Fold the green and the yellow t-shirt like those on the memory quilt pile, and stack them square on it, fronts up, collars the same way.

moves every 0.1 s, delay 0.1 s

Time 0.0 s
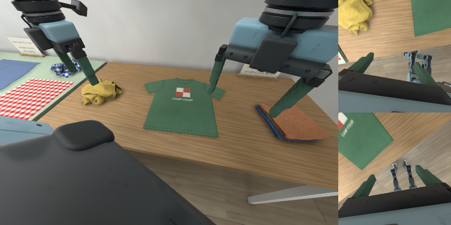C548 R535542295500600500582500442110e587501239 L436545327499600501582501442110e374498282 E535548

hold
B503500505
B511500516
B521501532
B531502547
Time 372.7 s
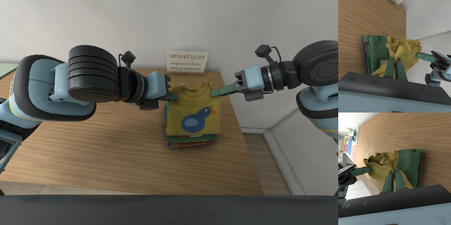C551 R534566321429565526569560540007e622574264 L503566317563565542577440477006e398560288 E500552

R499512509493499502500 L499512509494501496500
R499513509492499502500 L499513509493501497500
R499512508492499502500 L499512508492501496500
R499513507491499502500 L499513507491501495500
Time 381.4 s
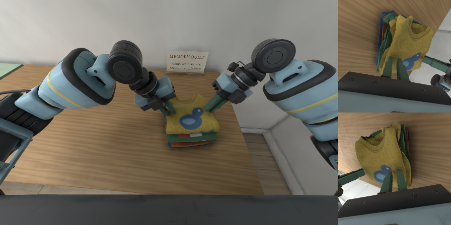C551 R535582317453588494587547511013e612571276 L501582314547588505588453510013e405558293 E500552

R500506500 L499506500
R501506500 L499506500
R501506500 L500506500
R501505500e502499499 L500506499
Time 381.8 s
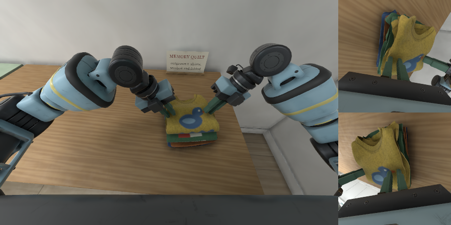C551 R535584317453588494587547511013e613572275 L501584314546588505588453510013e405559292 E500552

R500505501500501499500e503499499 L500505500
R500505501 L500505500500500499497
R500506500500500500500 L499506500
R501506500 L499506500
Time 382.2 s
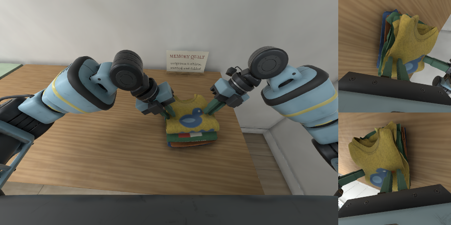C551 R535587317454588495588547510013e613572274 L501587314547588505587452510010e404561291 E500552

R501506500 L500506500
R501505500500500500497 L500504500
R500504500 L499503500
hold
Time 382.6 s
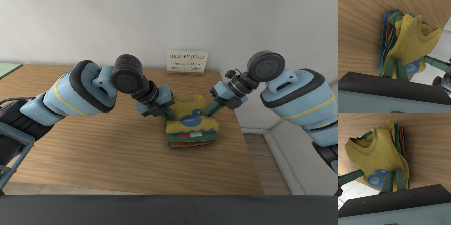C551 R535589317454588495588547511010e614573274 L501589314547588505587452510010e404562291 E500552

L500501500500500500503
L500500500500500500503
hold
R500500500500500500503 L500500500500500500497
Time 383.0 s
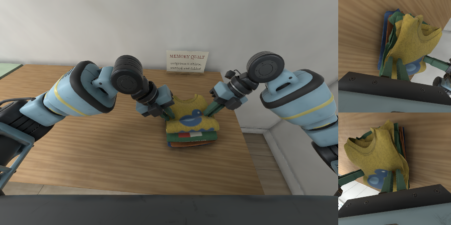C551 R535589317454588495588547511010e614573274 L501589314547588505587452510013e404562291 E500552

R500500500500500500503
R500500500500500500497
hold
hold
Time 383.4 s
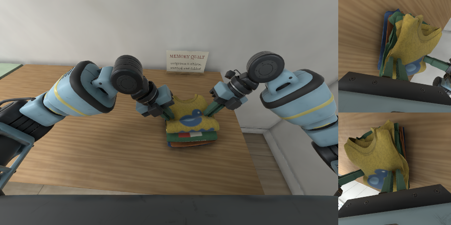C551 R535589317454588495588547511010e614573274 L501589314547588505587452510010e404562291 E500552

hold
R500497500 L500498500500500501503
R501494500 L500494500500500501503
R501488500500500500503 L499489500500499500503
R502484501 L498484501500499500497
R503481501 L497482500
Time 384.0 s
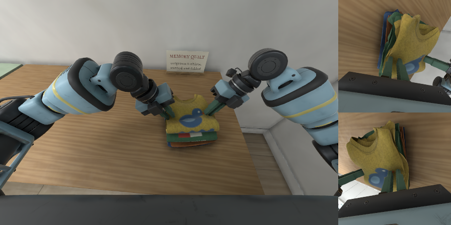C551 R535585317454588495588547511013e613571275 L500585314547588506588453511010e404560292 E500552

R505481500 L496481500e498486502
R507481500 L494481500
R508482501 L492482499
R509483502 L491484498
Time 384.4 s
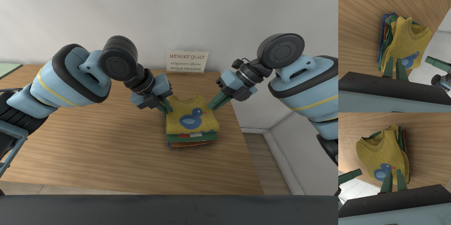C551 R538577317454588495588547511013e614567276 L498577314547588506588453511010e403555292 E500552

R509484501e507486500 L490484499500500501503
R507489501e509485498 L492488499
R505493500e507489498 L495493499
R503497500 L498497499
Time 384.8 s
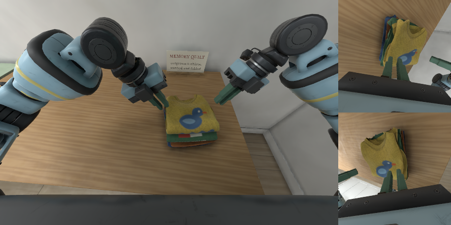C551 R541571318454588495588547511013e617561276 L495571313546589506588454511013e401552292 E500552

hold
L500500500
hold
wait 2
R502496499500501500503 L497497499500501500503
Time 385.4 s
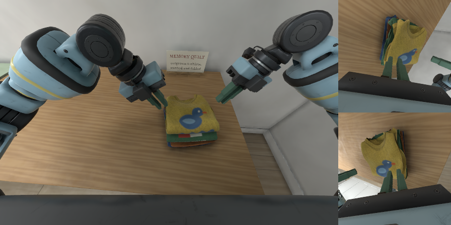C551 R542571317454588494588547511013e617561276 L494571313546589506588454511013e401552292 E500552

R505492497500502499515 L493492498500502501514
R511486494500502498500 L486486497500502502500
R515482491500502497513e511484494 L480482495499502503513
R517481489500503496500e513481492 L477482494499503503500
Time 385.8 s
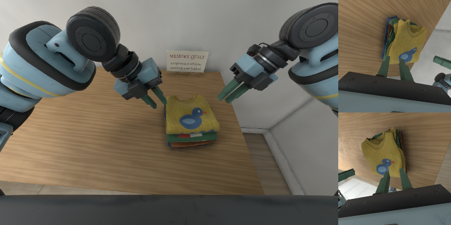C551 R545566316455589496589545508034e620557274 L490566312544590505589456509034e398548290 E500552

R518483488500503496510e514480490 L475483493500504503510
R518486488500502496500e515479488 L473485493500503504500
R519487488500502495509e513479488 L472487492499502506509
R519488488500502495500e512484488 L472489492499502506500
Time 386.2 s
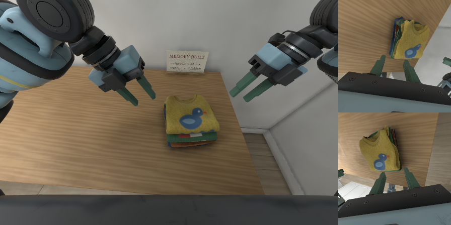C551 R553559311461592498592539505056e626548269 L478559309539592502592460505056e391544287 E500552

R519489487500502495510e512486487 L471490491500502506509
R519491486500501494500e511487487 L470492490500501506500
R519491486500501494508e511487486 L469492490500501506509
R519494487500501495500e510489485 L469494490499502506500e481490485
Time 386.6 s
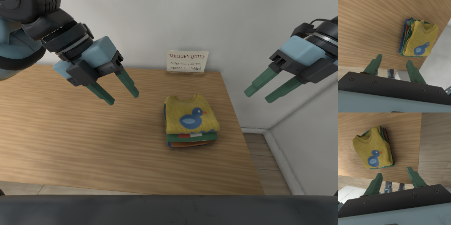C551 R561554305469595499595531503075e631542263 L466555305531595501595469503074e384540282 E500552

R518496487500501495503e510490485 L471496490499502505503e480484481
R513498490500501496500 L478498493500501504500e483488484
R508499493500501497500 L486499495
L493499498
